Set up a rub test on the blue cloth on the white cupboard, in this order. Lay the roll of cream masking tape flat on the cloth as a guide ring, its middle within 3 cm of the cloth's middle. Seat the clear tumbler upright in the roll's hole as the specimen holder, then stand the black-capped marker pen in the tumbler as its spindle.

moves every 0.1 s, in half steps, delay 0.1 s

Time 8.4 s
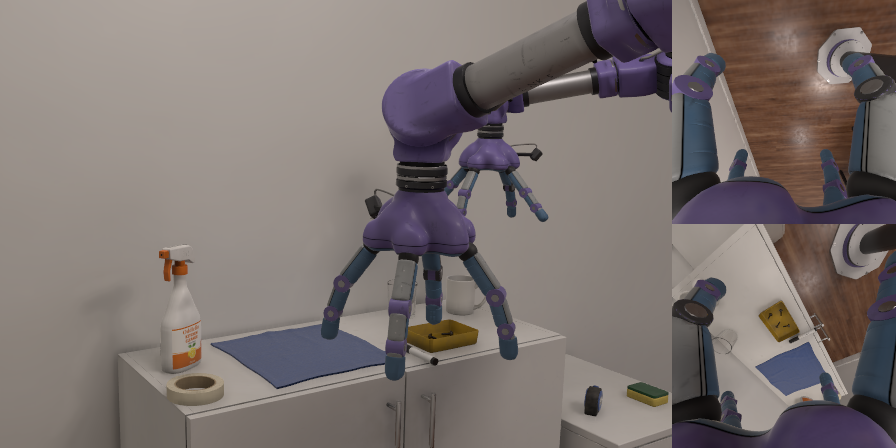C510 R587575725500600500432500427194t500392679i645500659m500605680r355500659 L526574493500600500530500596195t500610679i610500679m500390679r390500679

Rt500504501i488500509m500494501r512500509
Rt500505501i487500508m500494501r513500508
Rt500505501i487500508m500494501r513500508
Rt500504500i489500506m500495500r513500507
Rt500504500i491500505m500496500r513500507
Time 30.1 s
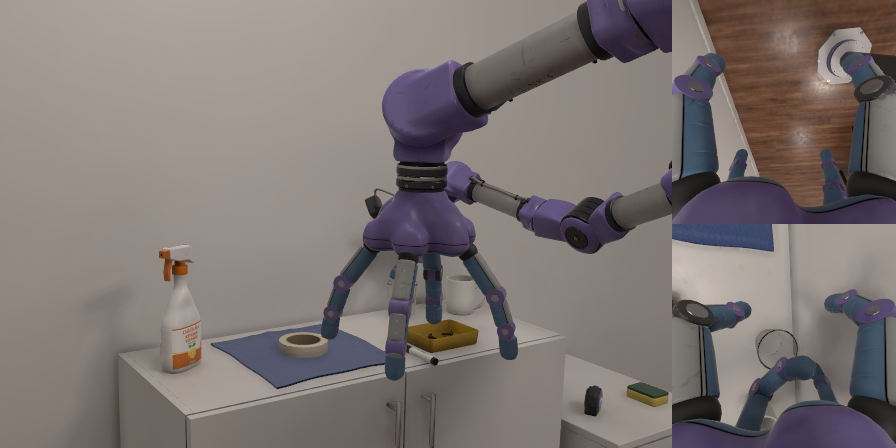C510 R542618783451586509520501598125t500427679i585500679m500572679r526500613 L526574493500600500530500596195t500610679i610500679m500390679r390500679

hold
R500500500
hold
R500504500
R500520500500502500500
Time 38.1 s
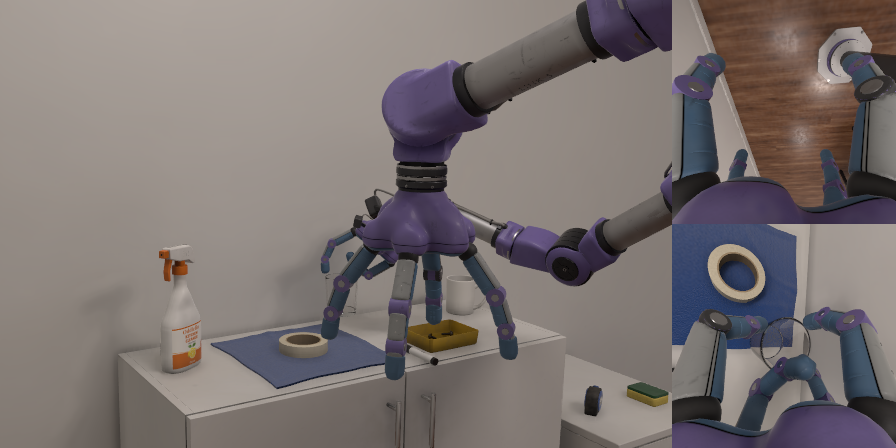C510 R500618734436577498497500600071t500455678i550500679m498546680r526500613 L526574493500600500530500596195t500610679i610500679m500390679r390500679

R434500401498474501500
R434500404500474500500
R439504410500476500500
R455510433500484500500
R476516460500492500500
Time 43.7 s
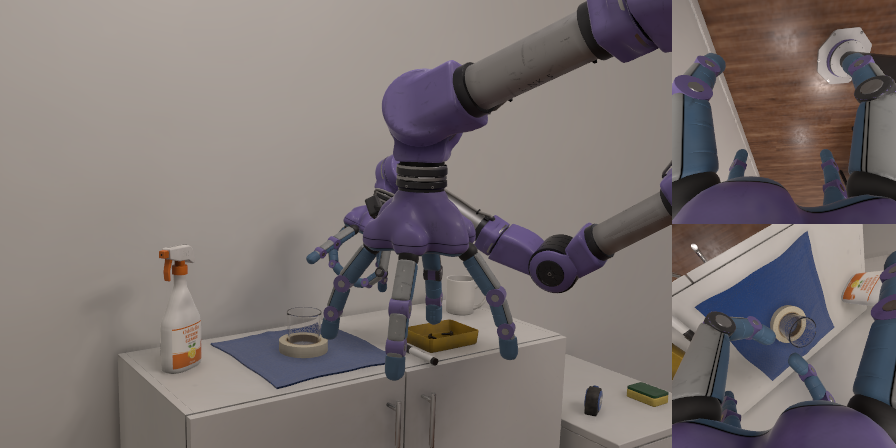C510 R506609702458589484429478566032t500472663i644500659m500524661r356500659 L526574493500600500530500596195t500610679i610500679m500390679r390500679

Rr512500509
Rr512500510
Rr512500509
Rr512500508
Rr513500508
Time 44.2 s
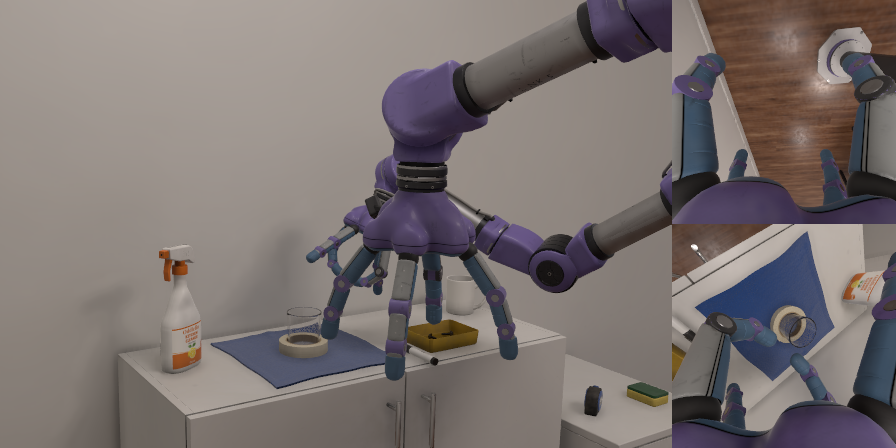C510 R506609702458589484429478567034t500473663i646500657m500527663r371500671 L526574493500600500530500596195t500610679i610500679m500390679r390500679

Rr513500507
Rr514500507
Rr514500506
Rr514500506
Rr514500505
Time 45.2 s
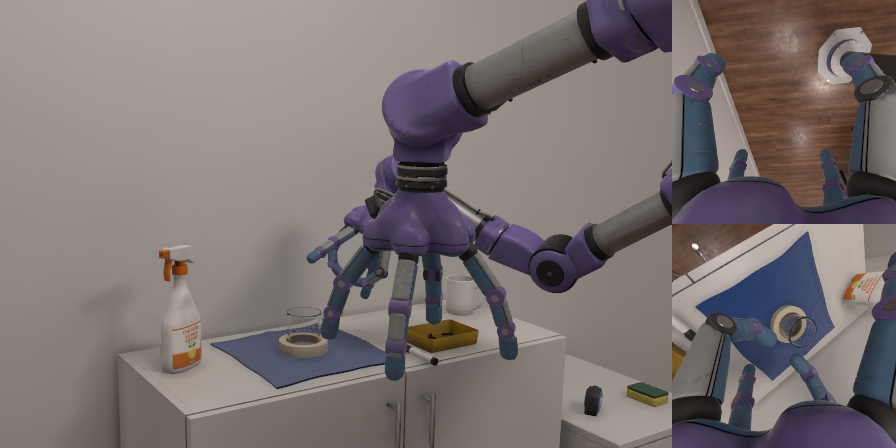C510 R507609702459590485427477564034t500473663i646500657m500527663r414500689 L526574493500600500530500596195t500610679i610500679m500390679r390500679

R529516494513478494500r515500502
R535518491516474491500r515500501
R538518492519470492500r515500501
R541522489519468492500r515500500
R541522489519468492500r515500499
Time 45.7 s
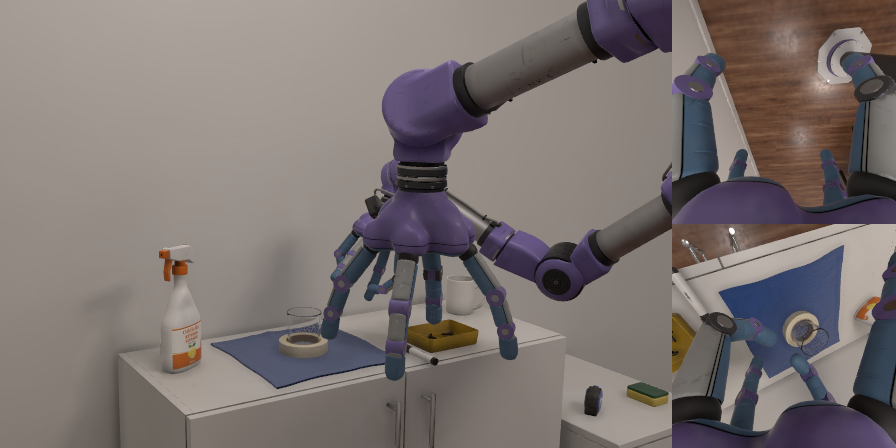C510 R516614700467594490413474541034t500473663i646500657m500527663r437500692 L526574493500600500530500596195t500610679i610500679m500390679r390500679

R541522489519470492500r515500499
R541520489519470492500r515500498
R541522489519468489500r515500498
R541522489519468489500r515500497
R541522489519468492500r515500496
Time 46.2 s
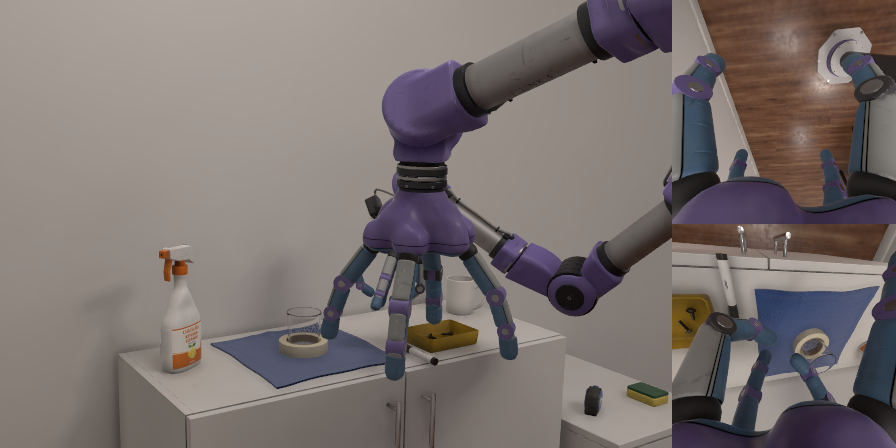C510 R527619697476597499403476509034t500473663i646500657m500527663r460500690 L526574493500600500530500596195t500610679i610500679m500390679r390500679

R541522489519468492500r514500496
R541524489519468489500r514500495
R541522489521470490500r514500495
R542522488519470492500r514500494
R542524488519468492500r513500494
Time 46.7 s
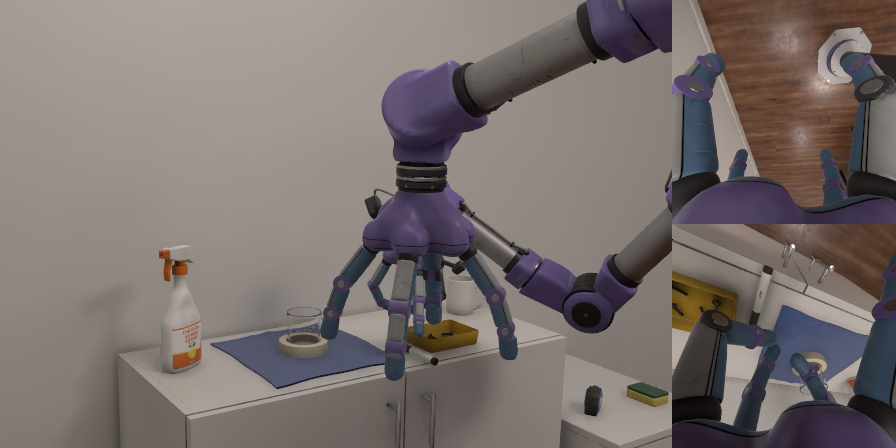C510 R539625695482598512404485476034t500473663i646500657m500527663r482500683 L526574493500600500530500596195t500610679i610500679m500390679r390500679

R541526489518468490500r513500493
R541528489518472490500r513500493
R536530490516476491500r512500492
R530530492513480494500r512500492
R522530495507488496500r512500491
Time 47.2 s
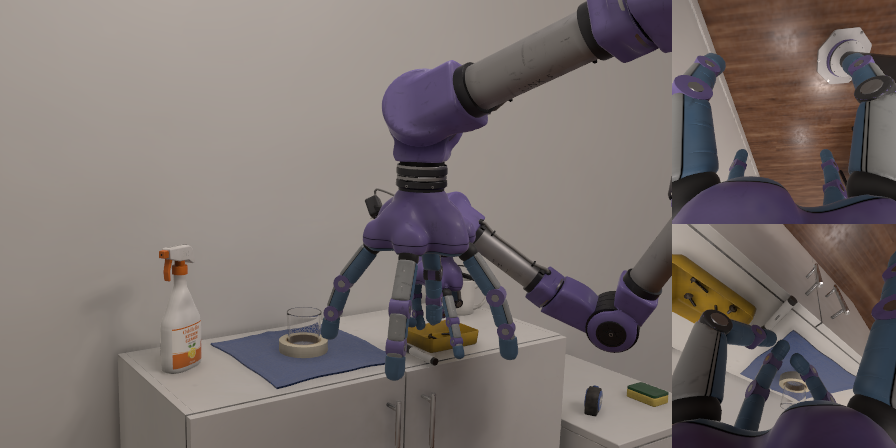C510 R549632692484596523413498450034t500473663i646500657m500527663r502500672 L526574493500600500530500596195t500610679i610500679m500390679r390500679

R513528497504494499500r511500491
R504518499r511500491
R503508500r508500492
Rr505500494
Rr503500495
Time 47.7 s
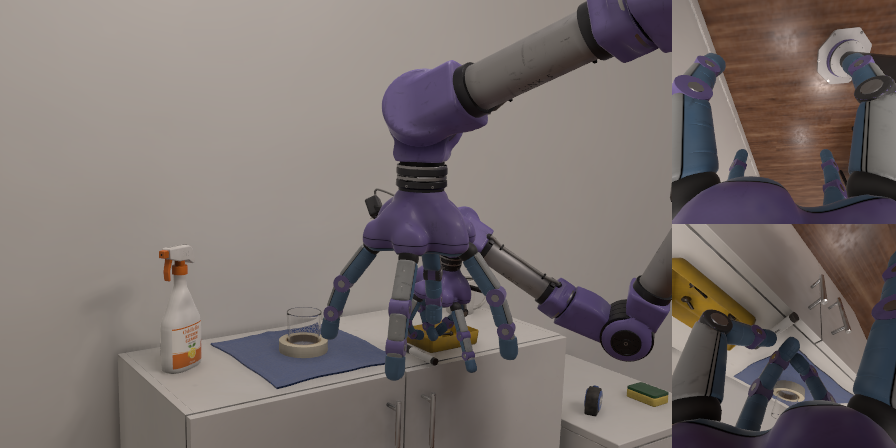C510 R552637692484596525416500446034t500473663i646500657m500527663r518500659 L526574493500600500530500596195t500610679i610500679m500390679r390500679

Rr502500496
Rr502500496
Rr502500496
Rr502500496
Rr502500496
R500502500r502500496
R500518500r502500496
R500538497499498498500r502500496
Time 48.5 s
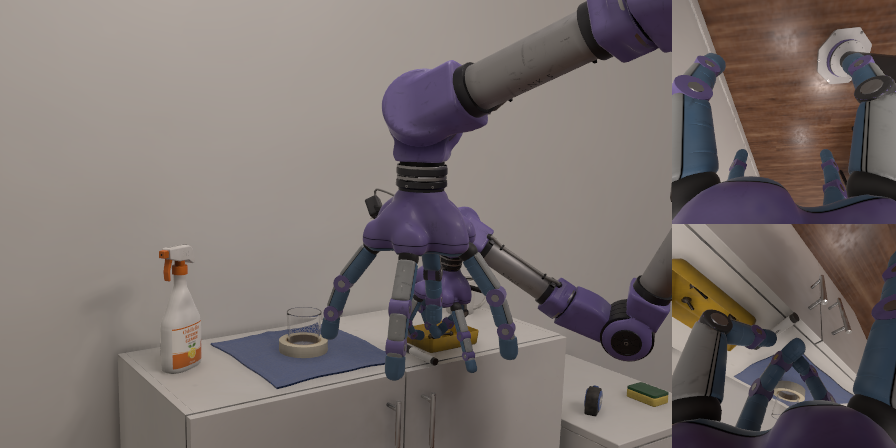C510 R552638692484596525416500446034t500473663i646500657m500527663r523500648 L526574493500600500530500596195t500610679i610500679m500390679r390500679

R502552496r501500496
R503558497500498500500r501500496
R502550499r501500496
R502534499r501500496
R500516497r501500496
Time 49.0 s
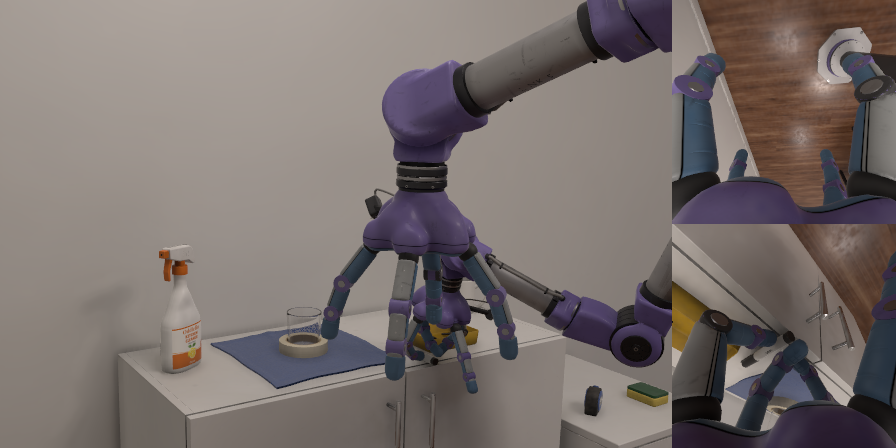C510 R552651691485596524416501445034t500473663i646500657m500527663r526500642 L526574493500600500530500596195t500610679i610500679m500390679r390500679

Rr501500496
R500500500r501500496
Rr501500496
Rm500494501r500500496
Rr500500496
Rm500494501r500500496
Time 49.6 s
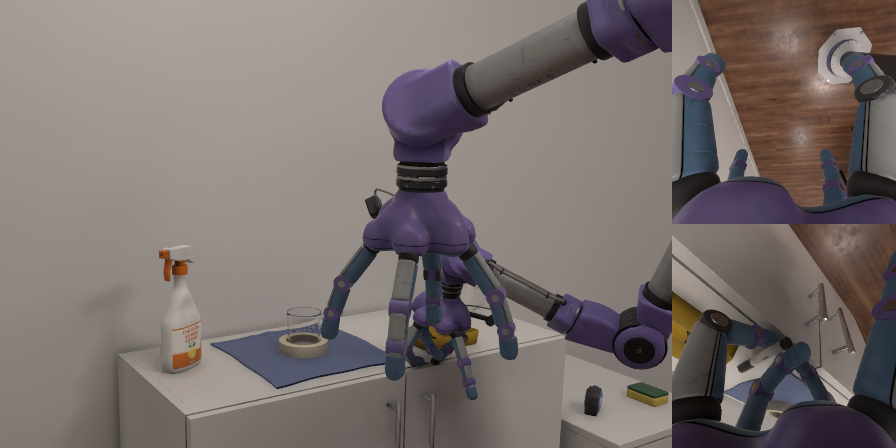C510 R552652691484596524416500445031t500473663i646500657m500524664r527500634 L526574493500600500530500596195t500610679i610500679m500390679r390500679

Rm500494501r500500496
Rm500494501r500500495
Rm500494500r500500495
Rm500494500r500500495
Rm500494500r500500495
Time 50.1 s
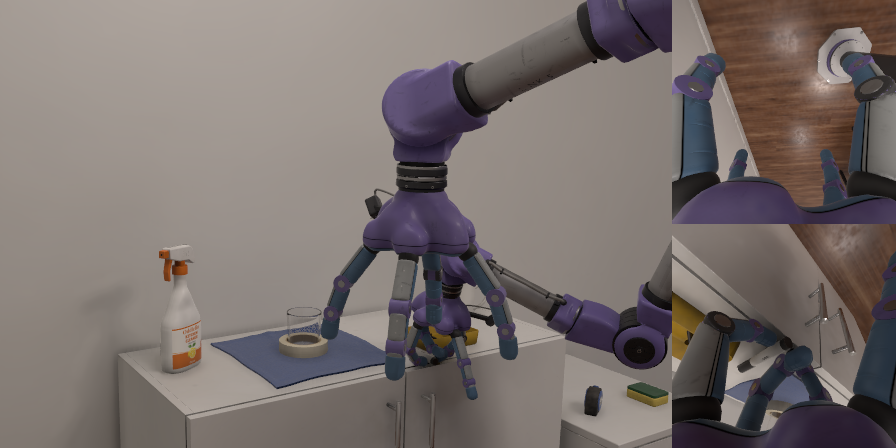C510 R552652691484596524416500445022t500473663i646500657m500515665r527500627 L526574493500600500530500596195t500610679i610500679m500390679r390500679

Rm500494500r500500495
Rm500493499r500500495
Rm500492497r500500495
Rm500492496r500500496
Rm500491494r499500496
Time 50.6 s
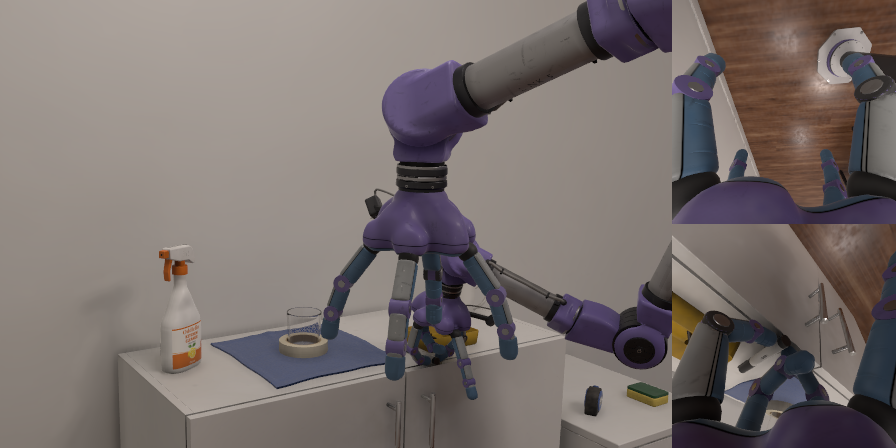C510 R552652691484596524416500445014t500472664i646500657m500506664r527500619 L526574493500600500530500596195t500610679i610500679m500390679r390500679

Rm500491493r499500496
Rm500491493r499500496
Rm500491492
Rm500491492
hold
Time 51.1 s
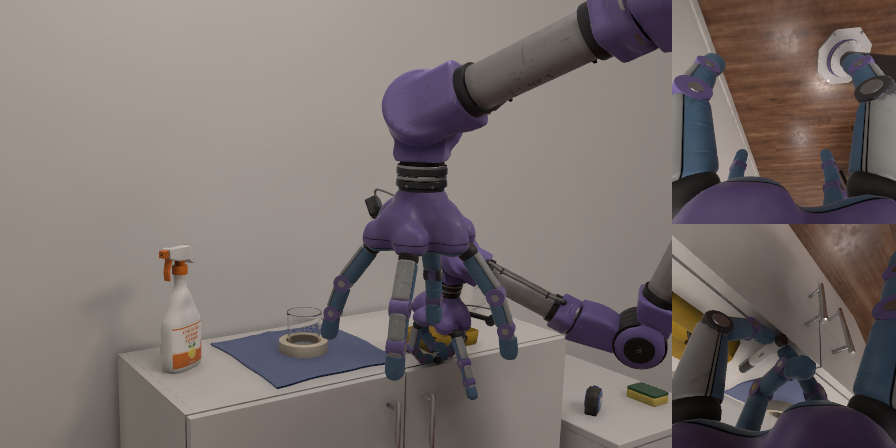C510 R552652691484596524416500445012t500469665i646500657m500501661r526500613 L526574493500600500530500596195t500610679i610500679m500390679r390500679

hold
R494484500497502503500
R487464500494508505500
R463442506488520513500
R437428512480530523500
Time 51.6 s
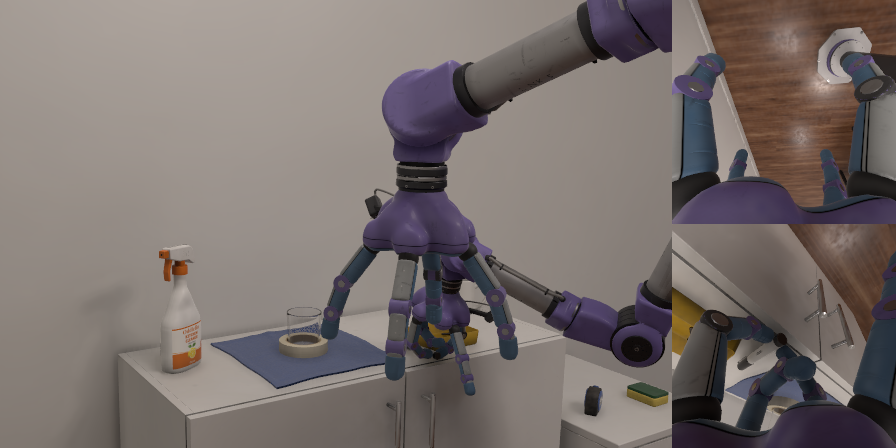C510 R550647691482596522414496449012t500468666i646500657m499499660r526500613 L526574493500600500530500596195t500610679i610500679m500390679r390500679

R416418519474538528500
R406418523468540527500
R402420524464540526500
R399424523461538523500
R397426525456540519500
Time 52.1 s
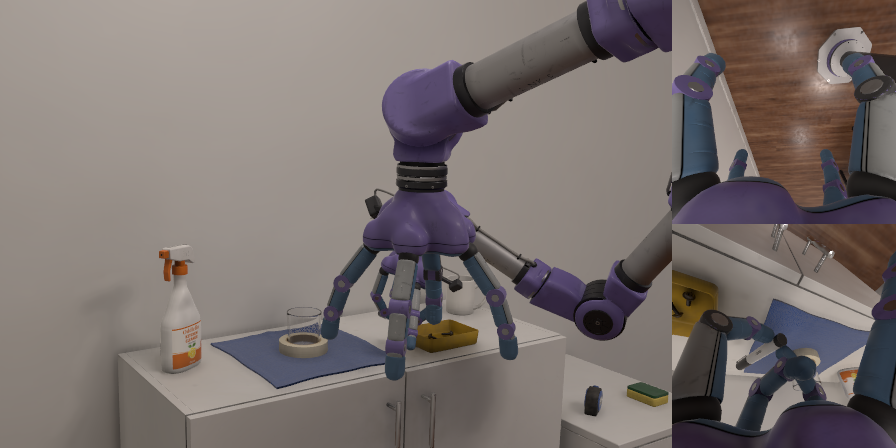C510 R526626696466594505407466488011t500468666i646500657m498500660r526500613 L526574493500600500530500596195t500610679i610500679m500390679r390500679

R396428523453542519500
R396430523455544518500
R396430523453546516500
R398432522452546515500
R403436522452546515500
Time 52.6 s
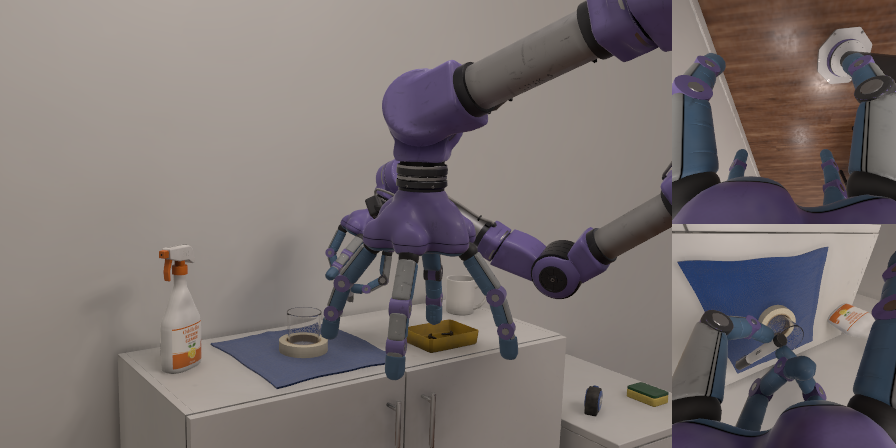C510 R497606702450585483418460541011t500468666i646500657m498499659r526500613 L526574493500600500530500595195t500610679i610500679m500390679r390500679

R413448519449546515500
R425464514448544513500
R437482512448540510500
R447494509448536507500
R462506508458528507500
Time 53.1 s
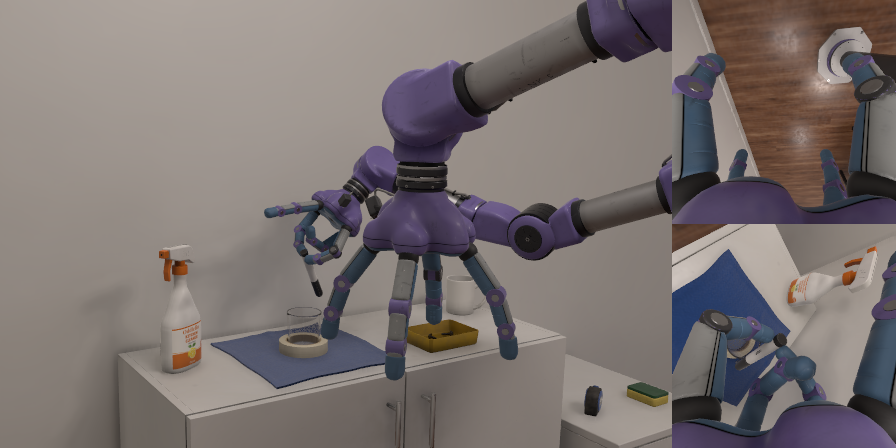C510 R476595705434568468446485583011t500468666i646500657m498499659r526500613 L526574493500600500530500596195t500610679i610500679m500390679r390500679

R477512507473520505500
R490510503487510503500
R496506501496504501500
hold
hold
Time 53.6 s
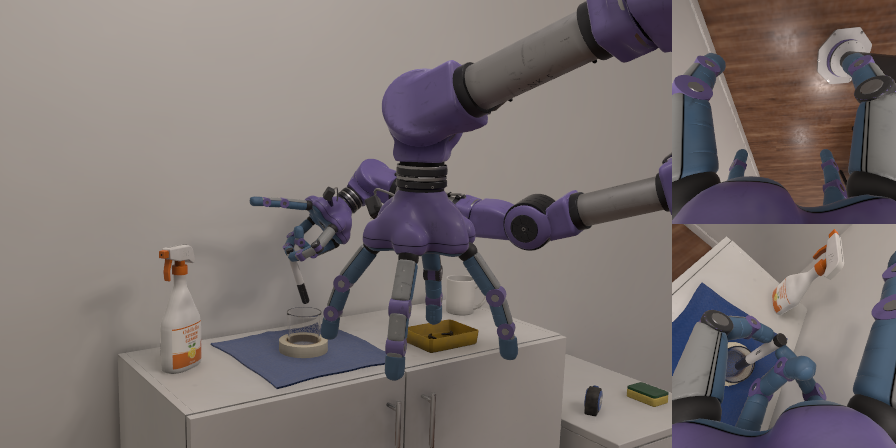C510 R472596706428560465457501590011t500468666i646500657m498499659r526500613 L526574493500600500530500596195t500610679i610500679m500390679r390500679

R502522499
R502546499
R500572500
R500580500
R502576499
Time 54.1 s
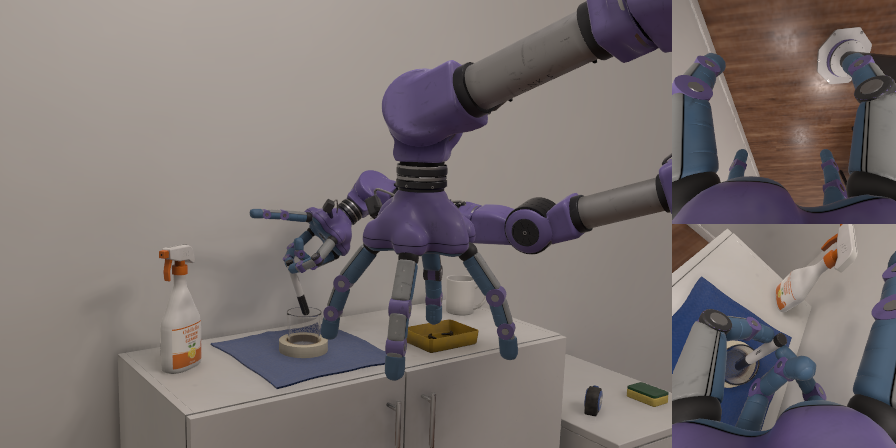C510 R472607706428560465456500590011t500468666i646500657m498499659r526500613 L526574493500600500530500596195t500610679i610500679m500390679r390500679

R500562500
R500544500
R500528500
R500514500
hold
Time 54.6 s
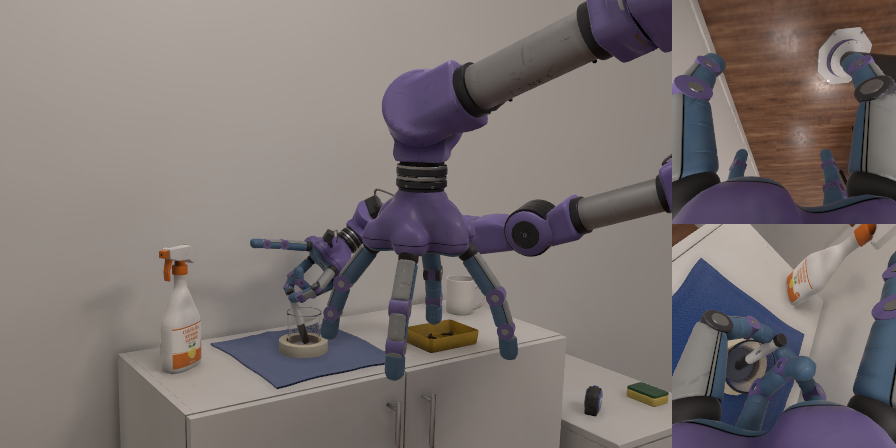C510 R472620706428560465457500590011t500468666i646500657m498499659r526500613 L526574493500600500530500596195t500610679i610500679m500390679r390500679

hold
R500500500t500496505m500506506
Rt500494508m500509506
Rt500494508m500509506
Rt500495505m500511507
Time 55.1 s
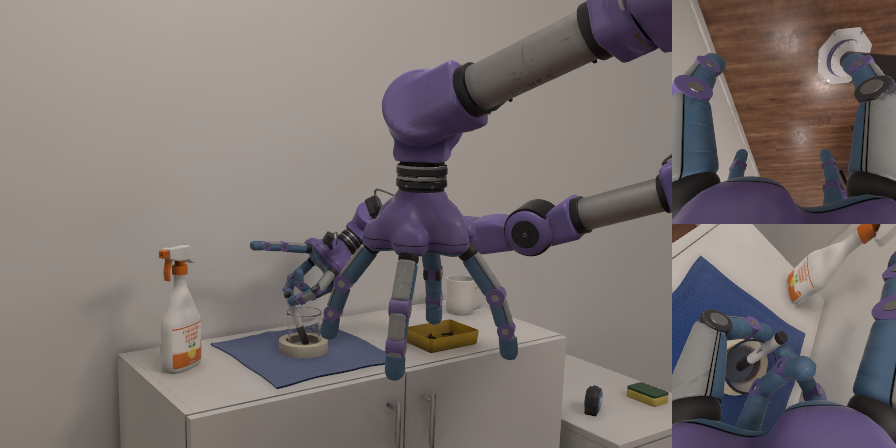C510 R472621706428560465457500590022t500463672i646500657m498505664r526500613 L526574493500600500530500596195t500610679i610500679m500390679r390500679

Rm501511507
Rt500498502m501512507
Rt500498501m501508505
Rt500499501m501504504
Rm501502503
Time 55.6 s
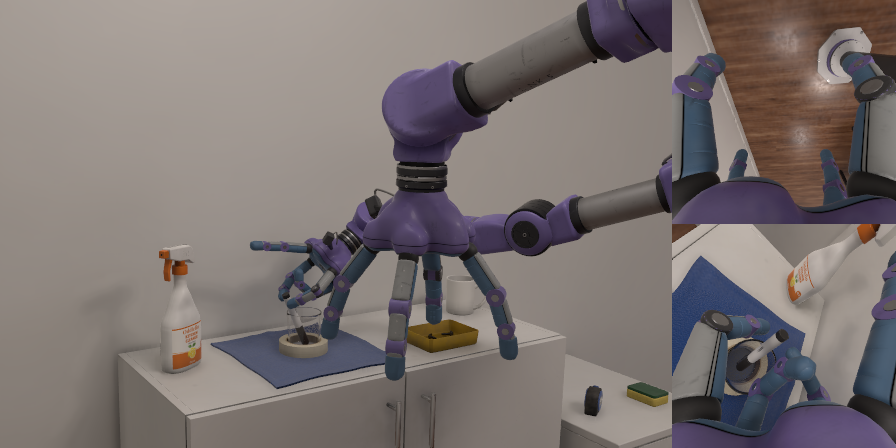C510 R472621706428560465457500590041t500459676i646500657m499520674r526500613 L526574493500600500530500596195t500610679i610500679m500390679r390500679

Rm501502503
Rt500499501m500503503
Rt500498502m500503503
R501496502t500497502
R510478505t500498501
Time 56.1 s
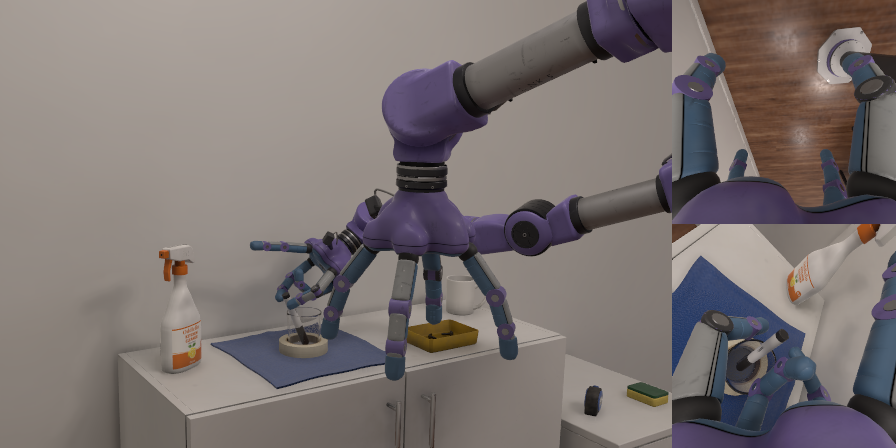C510 R472620706428560465457500590049t500456679i646500657m500525679r526500613 L526574493500600500530500596195t500610679i610500679m500390679r390500679

R519456510
R534426518
R545404522
R552392524
R553390525
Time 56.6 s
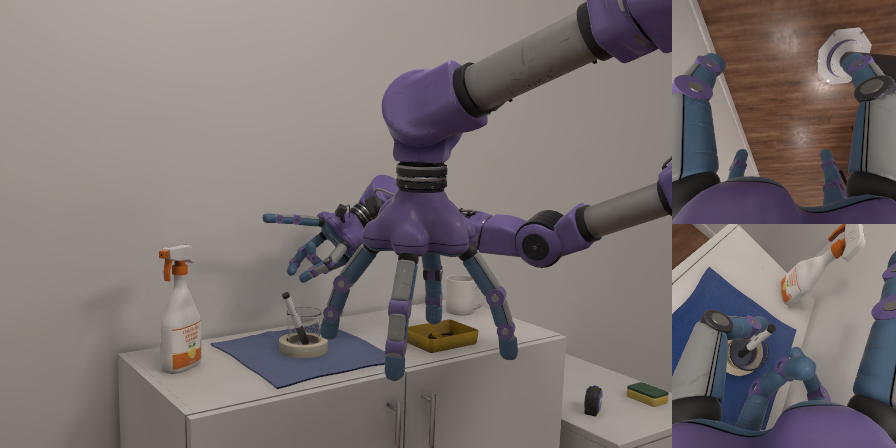C510 R481600710428560466457499590050t500455679i646500657m500525679r526500613 L526574493500600500530500596195t500610679i610500679m500390679r390500679

R552390527
R551396525
R541418520
R527444513
R511472507
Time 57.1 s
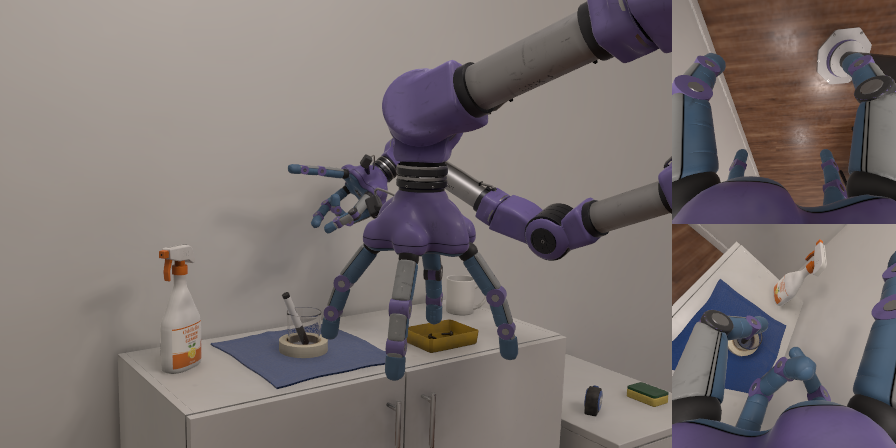C510 R493576716428560466457500590050t500455679i646500657m500525679r526500613 L526574493500600500530500596195t500610679i610500679m500390679r390500679

R503490503
hold
hold
hold
hold
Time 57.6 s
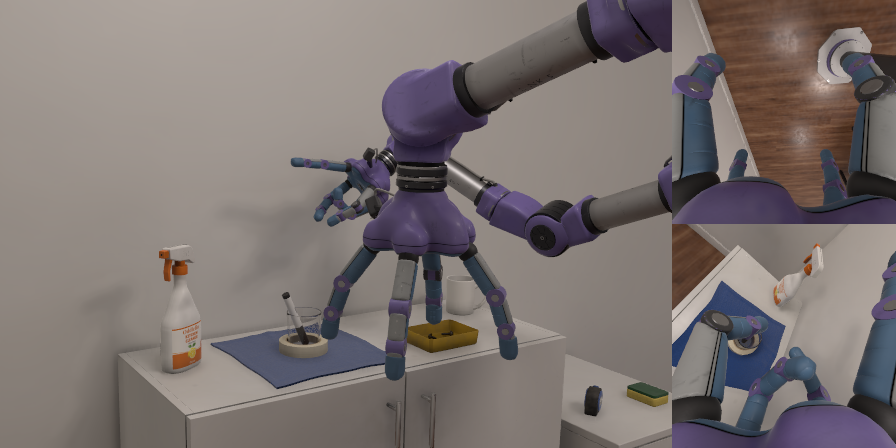C510 R493575716428560465457500590050t500455679i646500657m500525679r526500613 L526574493500600500530500596195t500610679i610500679m500390679r390500679

hold
hold
hold
hold
hold
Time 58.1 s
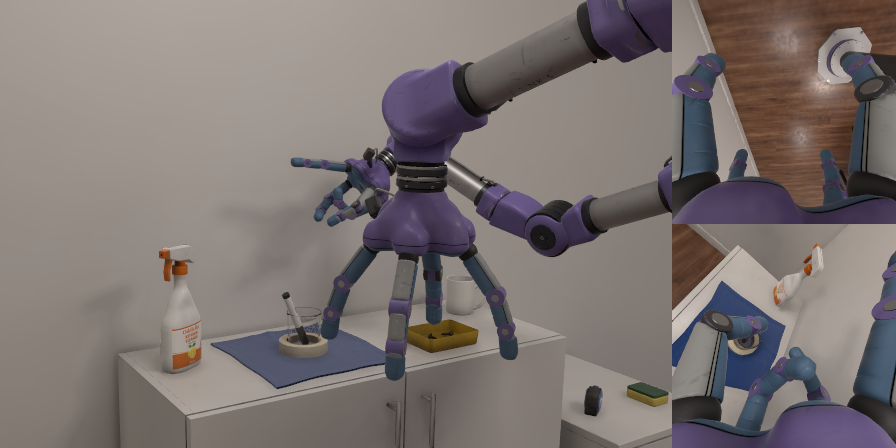C510 R493575716428560465457500590050t500455679i646500657m500525679r526500613 L526574493500600500530500596195t500610679i610500679m500390679r390500679

done
